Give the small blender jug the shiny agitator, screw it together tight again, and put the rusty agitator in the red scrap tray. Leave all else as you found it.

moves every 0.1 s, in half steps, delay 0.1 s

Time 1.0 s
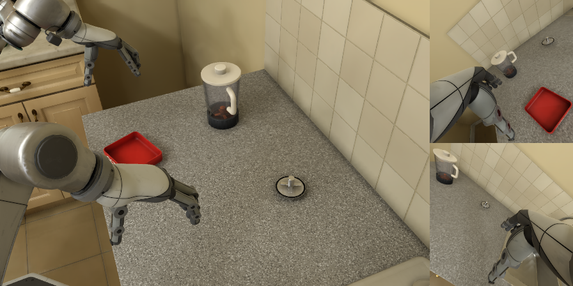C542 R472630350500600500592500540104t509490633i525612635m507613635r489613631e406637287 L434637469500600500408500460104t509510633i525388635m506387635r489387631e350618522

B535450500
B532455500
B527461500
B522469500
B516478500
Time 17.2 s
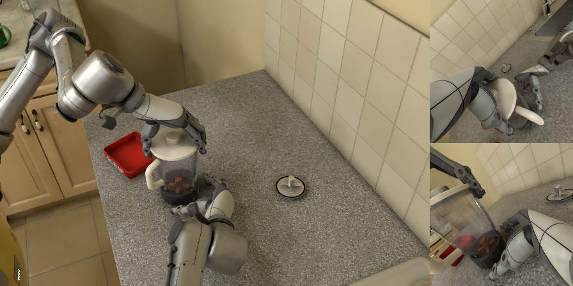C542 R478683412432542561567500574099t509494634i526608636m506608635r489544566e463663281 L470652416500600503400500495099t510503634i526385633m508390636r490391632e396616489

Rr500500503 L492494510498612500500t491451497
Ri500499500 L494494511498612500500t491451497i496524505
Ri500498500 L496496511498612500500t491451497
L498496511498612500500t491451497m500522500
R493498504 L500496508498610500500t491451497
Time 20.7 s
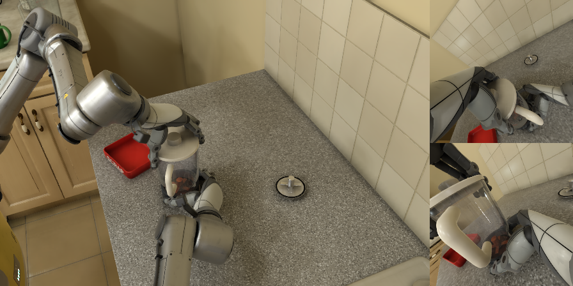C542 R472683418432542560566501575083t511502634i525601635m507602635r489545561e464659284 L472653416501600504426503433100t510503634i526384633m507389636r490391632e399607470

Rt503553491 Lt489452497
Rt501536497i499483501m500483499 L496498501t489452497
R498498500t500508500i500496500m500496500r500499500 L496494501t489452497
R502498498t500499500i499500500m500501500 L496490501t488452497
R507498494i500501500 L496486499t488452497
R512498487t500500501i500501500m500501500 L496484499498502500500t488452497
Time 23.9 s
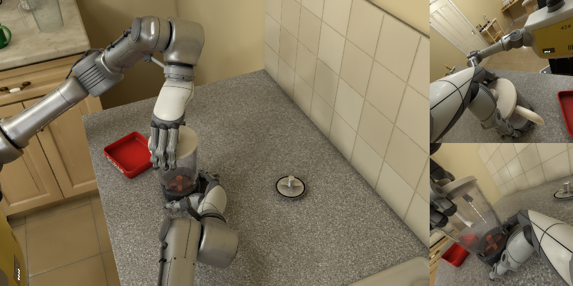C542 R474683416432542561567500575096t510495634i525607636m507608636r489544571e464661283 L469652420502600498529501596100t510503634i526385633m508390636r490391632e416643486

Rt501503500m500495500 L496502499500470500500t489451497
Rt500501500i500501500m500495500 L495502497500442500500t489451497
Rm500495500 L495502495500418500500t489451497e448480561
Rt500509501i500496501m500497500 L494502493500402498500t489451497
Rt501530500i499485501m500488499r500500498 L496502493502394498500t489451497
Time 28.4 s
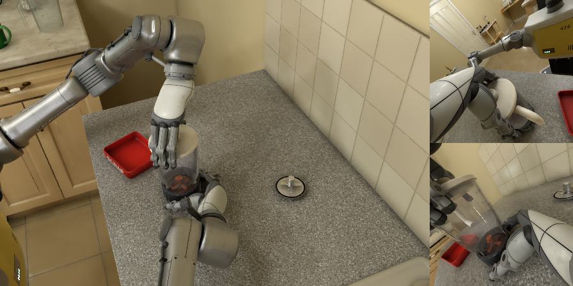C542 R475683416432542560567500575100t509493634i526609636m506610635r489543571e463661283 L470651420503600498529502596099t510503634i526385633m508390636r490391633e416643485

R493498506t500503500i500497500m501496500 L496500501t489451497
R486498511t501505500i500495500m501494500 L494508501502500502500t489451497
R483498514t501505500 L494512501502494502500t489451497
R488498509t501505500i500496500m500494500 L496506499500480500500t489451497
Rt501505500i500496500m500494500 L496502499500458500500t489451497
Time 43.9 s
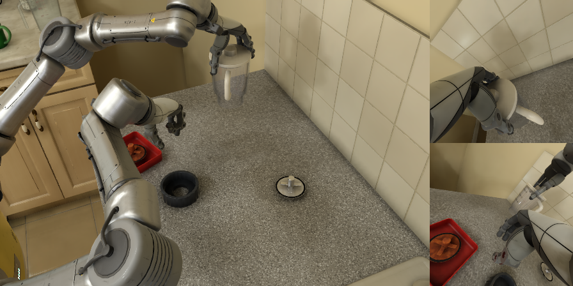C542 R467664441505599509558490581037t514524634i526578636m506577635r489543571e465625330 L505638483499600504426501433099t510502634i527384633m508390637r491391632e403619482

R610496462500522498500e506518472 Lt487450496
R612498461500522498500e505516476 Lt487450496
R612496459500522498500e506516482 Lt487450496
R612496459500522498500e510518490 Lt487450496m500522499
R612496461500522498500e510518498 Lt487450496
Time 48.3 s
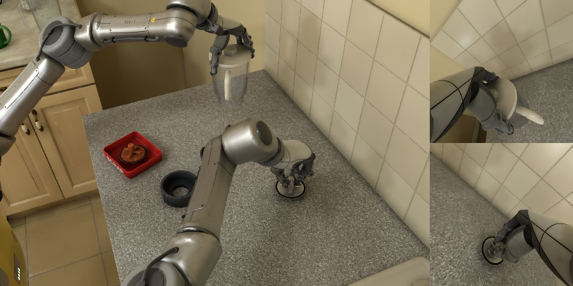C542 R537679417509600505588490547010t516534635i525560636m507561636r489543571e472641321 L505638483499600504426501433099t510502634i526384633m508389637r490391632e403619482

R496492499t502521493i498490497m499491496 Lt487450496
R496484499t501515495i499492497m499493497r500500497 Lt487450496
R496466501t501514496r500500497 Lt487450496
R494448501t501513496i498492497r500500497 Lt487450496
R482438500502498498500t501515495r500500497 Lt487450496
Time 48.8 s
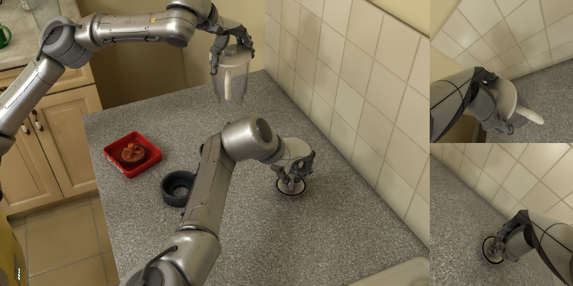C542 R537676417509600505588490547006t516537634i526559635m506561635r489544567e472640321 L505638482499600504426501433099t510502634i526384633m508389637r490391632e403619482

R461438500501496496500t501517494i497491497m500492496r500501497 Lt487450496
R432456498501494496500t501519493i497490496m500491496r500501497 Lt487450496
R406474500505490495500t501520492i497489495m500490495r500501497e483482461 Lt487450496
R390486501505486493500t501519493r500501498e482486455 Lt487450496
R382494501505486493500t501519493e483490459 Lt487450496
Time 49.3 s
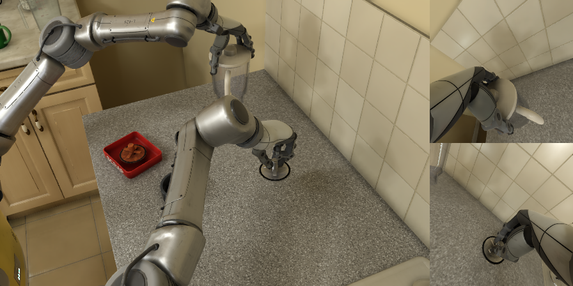C542 R523663417512599508585486551006t516538634i526559635m507561635r489545562e468634316 L505638483499600504426501433099t510502634i526384633m508389637r490391632e403619482

R378496502505486495500t501519493r500502499e486494462 Lt487450496
R378498502505486495500t501520493m499491496e487494468 Lt487450496
R378498502505486495500t501520493e486490474 Lt487450496
R378498502505484495500t501520493e486488483 Lt487450496
R390500501503486495500t501519493 Lt487450496
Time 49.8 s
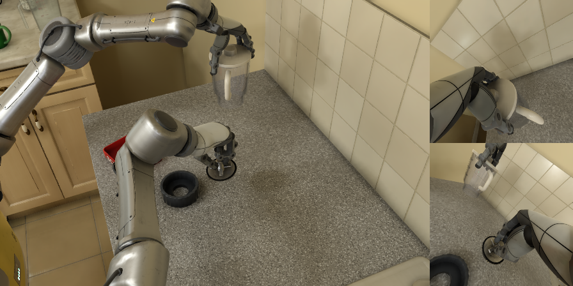C542 R492662418518597515576477560006t516538634i526559635m506560635r489547560e463631305 L505638483499600504426501433099t510502634i526384633m508389637r490391632e403619482

R404504500503488495500t501519493 Lt487450496i497523505
R435506502502492498500t501519493 Lt487450496
R461508500500496500500t501519493 Lt487450496
R482504500500498502500t500519493 Lt487450496
Rt500519493 Lt487450496
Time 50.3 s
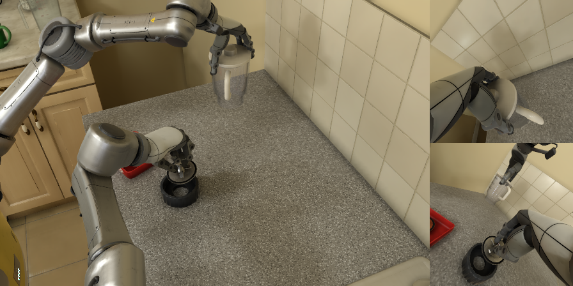C542 R471664418521596519570472566006t516538634i526559635m506560635r489547560e461629304 L505638483499600504426501433099t510502634i527385633m508389637r490391632e403619482

R496498501t500519493 Lt487450496
Rt500519493 Lt487450496
R498498500t500519493 Lt487450496
Rt500519493 Lt487450496
Rt500519493 Lt487450496
Rt500519493 Lt487450496
Rt500519493 Lt487450496
R496504501t499519493 Lt487450496
R496512501t499519493 Lt487450496
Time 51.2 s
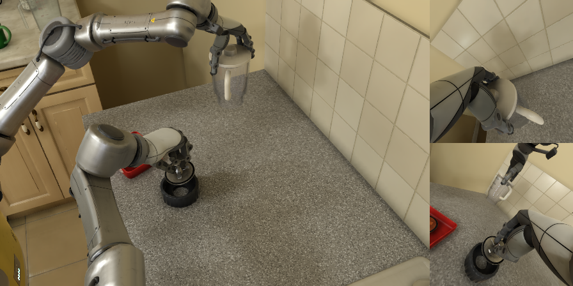C542 R471664418520596519569472567006t516538634i526559635m506560635r489547560e461629303 L505638483499600504426501433099t510502634i527385633m508389637r490391632e403619482

R496522501t499519493 Lt487450496
R498530500t499519493 Lt487450496
R496528499t499519493 Lt487450496
R493518497t499519493 Lt487450496
R493508495t499519493 Lt487450496
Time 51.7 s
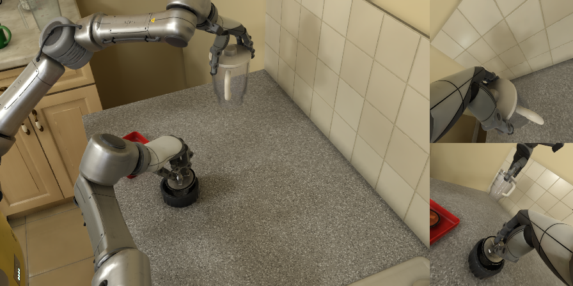C542 R470670418520596519569472567006t516538634i526559635m506560635r489547560e463632304 L505638483499600504426501433099t510502634i527385633m508389637r490391632e403619482

R490504494t499519493 Lt487450496
R490504494497498503500t499519493 Lt487450496
R495504497493498508500t499519493 Lt487450496
R501508504488500511500t498519493e499488515 Lt487450496
R504514507486500513500t498519493e503488522 Lt487450496i496522505
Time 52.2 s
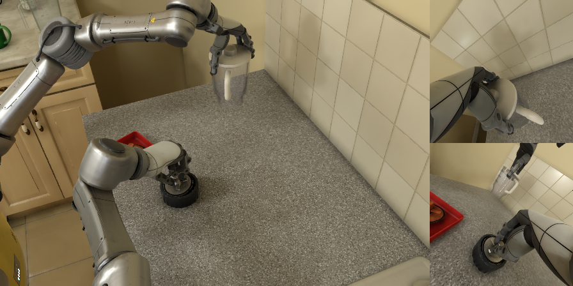C542 R469673417517597517569476568006t516538634i526559635m506560635r489547560e463632303 L505638482499600504426502433099t510502634i527385633m508389637r490391632e403619482

R504516507488500513500t498519493 Lt487450496
R503516505492500510500t498519493 Lt487450496
R500514502495500505500t498519493 Lt487450496
R500508502t498519493 Lt487450496
R498502500t498519493 Lt487450496
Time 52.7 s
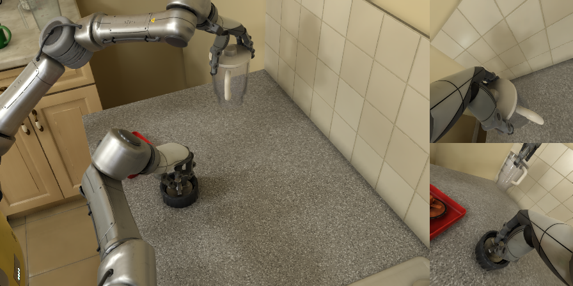C542 R470678418508599508571489569006t516538634i526559635m506560635r489547560e464631307 L505638483499600504426501433099t510502634i527384633m508389637r490391632e403619482

Rt498519493 Lt487450496
Rt498519493 Lt487450496
Rt497519493 Lt487450496
R498500500t498516494i498490496m500493496 Lt487450496
R498498500t499507498i499496499m500497499 Lt487450496
Rt500499500i500501500m500501500 Lt487450496
R496494501 Lt487450496
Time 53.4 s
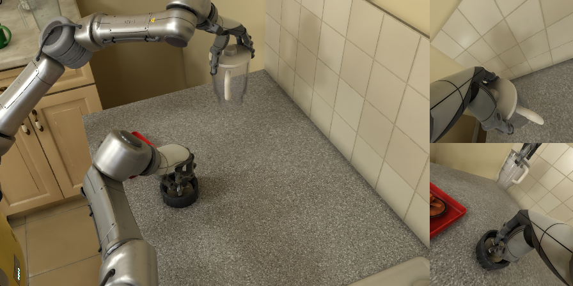C542 R470678418508599508571489569006t516537634i526559635m506561635r489547560e465631308 L505638483499600504426501433099t510502634i527384633m508389637r490391632e403619482

Ri500501500m500501500 Lt487450496
R498494498t500500499m500501500 Lt487450496
R498494498t500498500i500502500m500502500 Lt487450496
R498484500t499494500i500508500m500507500r500499502 Lt487450496
R498472500t499491500i499512499m500510499r500498505 Lt487450496
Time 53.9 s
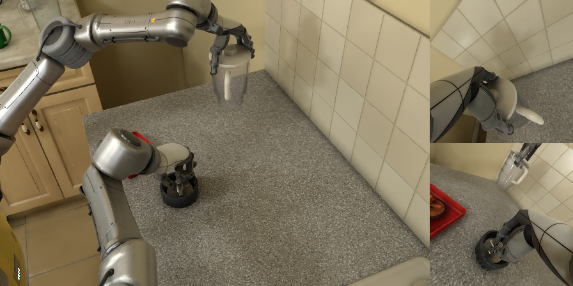C542 R470677418508599508571489569011t516535634i526561636m506563636r489547560e464631307 L505638483499600504426501433099t510502634i527384633m508389637r490391632e403619482

R503462493505500505500t499492500i500512500m501510500r500499506 Lt487450496
R513456485511498514500t499496500i500507500r500499506 Lt487450496
R529464473522496526500r500499505 L495498495t487450496
R543478462531494540500r500498504 L494498489t487450496
R551494454537494549500r500499503 L485496470496500501500t487450496
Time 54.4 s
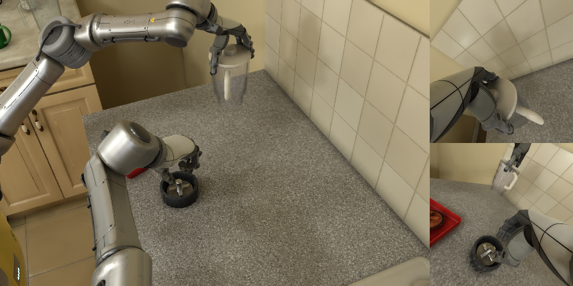C542 R473669416497599516571491570032t515526634i526574635m507574635r489545568e462632300 L504638482499600504426502433099t510502634i527384633m508389637r490391632e403619483

R553504452542492552500e481556422 L472496445495500503500t487450496
R546518457544492552500 L458496421495500505500t487450496
R539532465544494552500 L448494403493500506500t487450496
R531546475542494550500 L446494393491500506500t487450496e491474479
R523552483539494547500 L446496391490500508500t487450496e494474473
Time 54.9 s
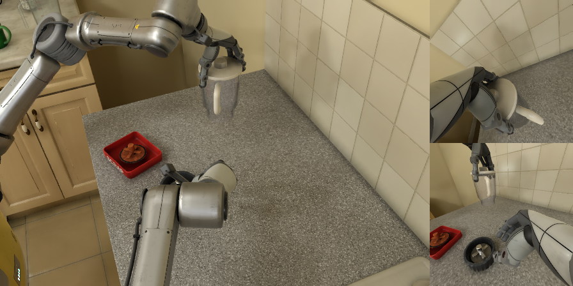C542 R484671406452574548569498573032t515526634i526574635m507575635r489544571e458647281 L496638465496600499426497433099t510502634i527384633m508389637r490391632e400615482

R512544489531496538500 L444496393490500508500t487450496e498478470
R505530495520498526500 L444498395492500508500t487450496e499482467
R500514498511498512500 L448502403491500506500t487450496e503486469
L452506410491500506500t487449496m501522500e504488471
L459510423493500506500t487449496
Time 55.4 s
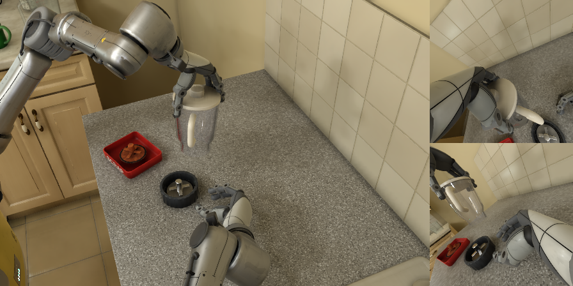C542 R488680403433543561567499574032t515526634i526574635m507575635r489544571e460662278 L483639437491599492426487434099t510502634i527384633m508389637r490391632e398609475

L465514434495500505500t487450496
L473512451495500505500t488449496
L481506467t488449496
L488502484t488450496
L495498495498500500500t488450496
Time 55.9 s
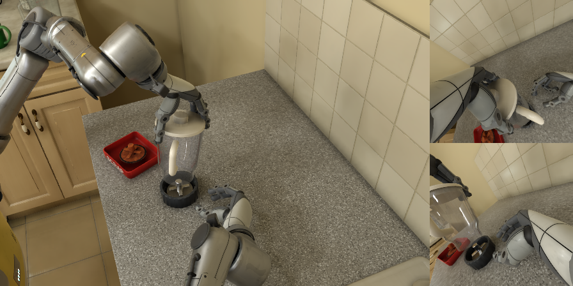C542 R488680403433543560567499575032t515526634i526574635m507575635r489544571e460663278 L475642420487598488427482434099t510502634i527384633m508389637r490391632e398607470

Lt488450496
Lt488450496
Lt488450496
Lt488450496
Lt488450496
Lt488450496
Lt488450496
Lt488450496
Lt488449496
L497496503t488449496
Lt488449496
Lt488449496
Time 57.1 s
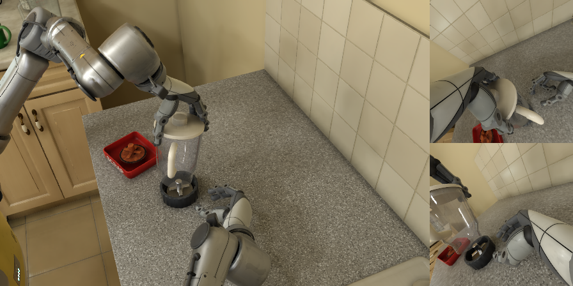C542 R488680403433543560567499575032t515526634i526574635m507575635r489544571e460663278 L475642420486598487427481434099t510502634i527384633m508389637r490391632e398607470

Lt488449496
Lt488449496
Rt500497500i500503500m500503500 L496500501t488449496
Rt499494500i500507500m500507500 L496508501t488449496
Rt498491500i500510500m500510500 L496516501t488449496
Rt498489500i500511500m500511500 L497522503498502498500t488449496
Rt498489500i500511500m500511500 L497522503t488449496
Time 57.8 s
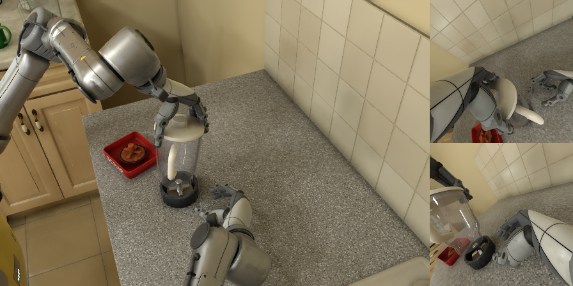C542 R488680403433543560567499575044t514521634i526581635m507581635r489544571e460663278 L475645420486598487427481434099t510502634i527384633m508389637r490391632e399608471

Rt498489500i500511500m500511500 L497514505t488449496
Rt498489500i500511500m500511500 L500506508t488449496
Rt498489500i500511500m500511500 L505500511t488449496
Rt498489500i500511500m500511500 L505498511t488449496
Rt498489500i500511500m500511500 L501500506503500497500t488449496
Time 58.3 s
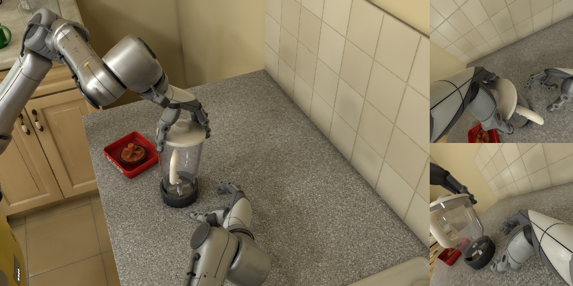C542 R488680403433543560567499575079t511504634i526599636m507599636r489544571e460663278 L475649421487598486426481435099t510502634i527384633m508389637r490391632e399609474

R495498503t498490499i499506501m500511500 L496500501505500495500t488449496
R492500508i500506500 L490500494509500494500t488449496
R485504516i500503499 L488500490508500492500t488449496
R477506525 L487502486510500492500t489449496
R468508533500500500500 L485504487510500492500t489449496
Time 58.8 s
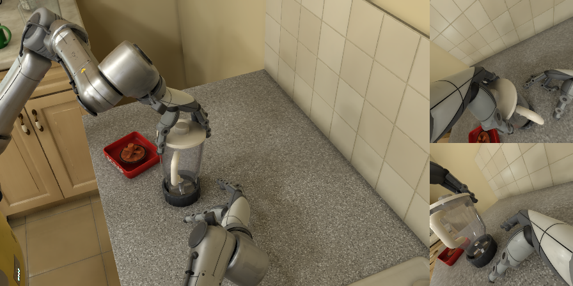C542 R486680404433543560566499575104t509490633i526611635m507613636r489544571e461662278 L475650420491599491426488434099t510502634i527384633m508389637r490391632e399609473

R463508537 L485506487510500492500t489449496e497490484
R463506537 L487506488508500492500t489449496e497490484
R462504533 L487508488509500494500t489449496
R466504530 L490508490507500496500t489449496
R471502525 L493506495t489449496
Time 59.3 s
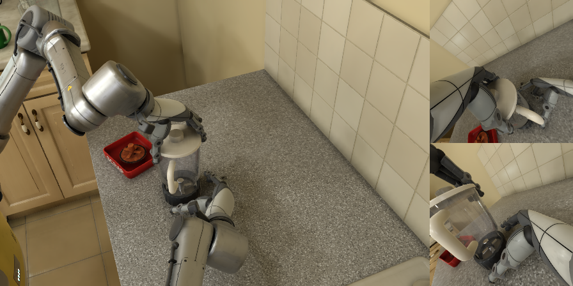C542 R478683414432542560566500575104t509490633i526612635m507613636r489544571e463660282 L473652417498600501425499433099t510502634i527384633m508389637r490391632e397606470

R478500519 L496506499500500500500t489449496
R486500511 L498506500t489449496
R491500506 Lt489449496
Lt489449496
R497498503 Lt489449496
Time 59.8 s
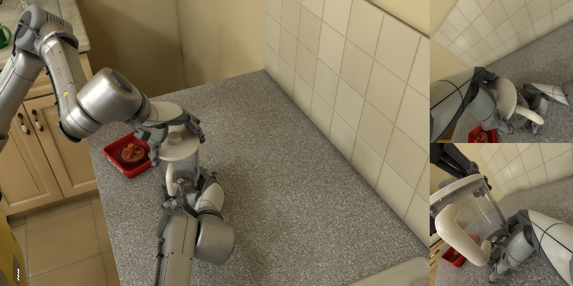C542 R473683418433543560566499575104t509490633i526612635m507613636r489544571e464658284 L472652417500600503425502433099t510502634i527384633m508389637r490391632e397605469

Lt489449496
Rr500499501 Lt489449496
Rt501504501i500495501m500497500r500500501 Lt489449496
Rt501507501i500492501m500495500 L498504500t489449496
L496504501498506502500t489449496
Rt501504500i500496500m500496500 L496502501498520502500t489449496i495523505
Rt500503500i500496500m500496500 L494502501498540500500t489449496
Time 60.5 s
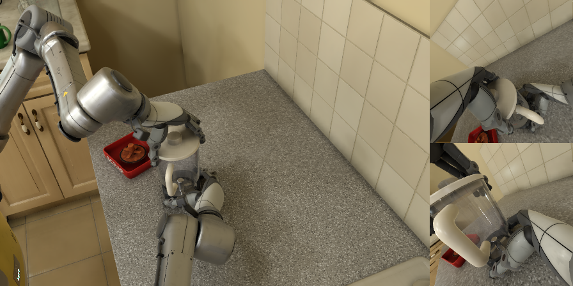C542 R473683418432542560566499575094t510496634i526605636m507609636r489544571e464658284 L472652416500600504424502435099t510502634i527384633m508389637r490391632e397605469

Rt501503500i500496500m500496500 L490502502498566500500t489449496
Rt500499500i500499500m500495500 L489502505498588502500t489449496i496523505e489544590
Ri500501500m500495500 L489502505498602502500t489449496e490556594
Rm500495500 L489502506498608502500t489449496e493566590
Ri500501500m500500499 L490502508498608502500t489449496e502574577
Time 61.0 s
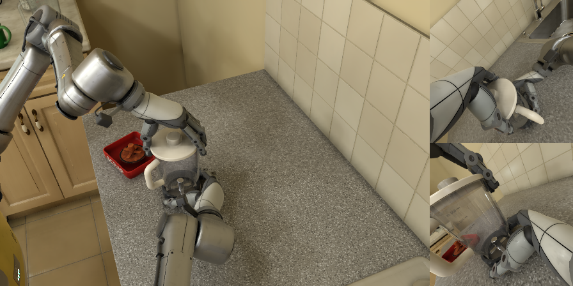C542 R473683418433543560566499575090t510496634i526603636m507602636r489544571e464658284 L470652417502600504400502504099t510502634i526384633m508389637r490391632e394614488

Rt500516502i499492501m500494500r500500499 L492502510498608502500t489449496m500522500e515576558
Rt502536500i499482501m500484499r500500497 L494502510498608502500t489449496e528576537
Rt503554494i498474500m499474497 L496502511498606502500t489449496
Rt503553493r500500497 L498500511498608502500t489449496
Rt503552492i498475499m499474496r500500497 L500500510498606502500t489449496
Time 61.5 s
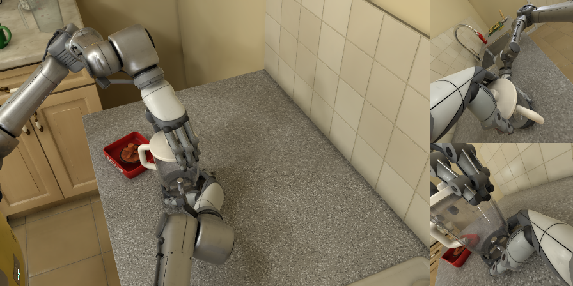C542 R473683418433543560566500575084t510500635i526600636m507600635r489544568e464658284 L469653419504600501449501586099t510502634i526384633m508389637r490391632e398632501

Rt503552492r500500497 L500500510500602502500t489449496
Rt503552492r500500497 L500500508500588502500t489449496e560526436
Rt503552492r500501497 L499500504500564502500t489449496e541512446
Rt503552492r500501497 L498500502500540500500t489449496
Rt503552492r500501497 L497500503500520500500t489449496
